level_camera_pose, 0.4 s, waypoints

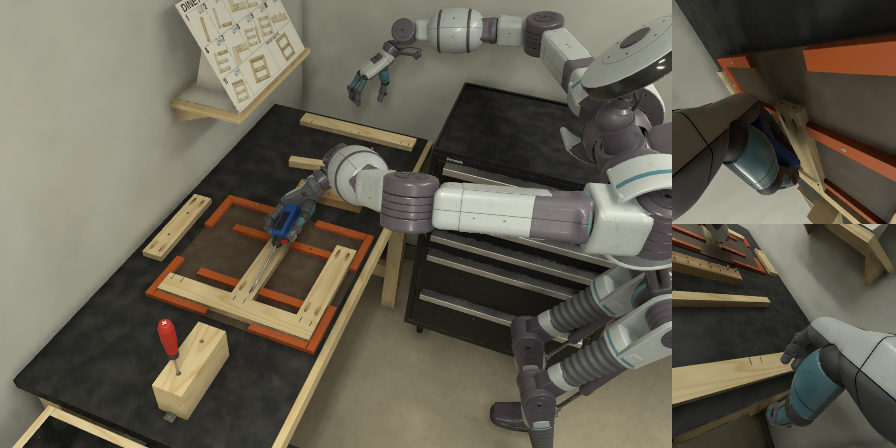R 146 1045 1839, -6 100 -3, -91 -7 -41, 69, tips 21 13 153, 30 103 154, 6 103 154. L -113 1085 1178, -36 27 -89, 75 -48 -45, 35, tips 24 -31 153, 29 -87 155, 5 -85 154. Base. Camera 1154, 2 66 75, 100 -3 0
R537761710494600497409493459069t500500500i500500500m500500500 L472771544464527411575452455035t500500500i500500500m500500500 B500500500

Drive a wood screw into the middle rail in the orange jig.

R536761709494600498409494459069 L470772540464528411575452455020t500465489i501524493m501511497
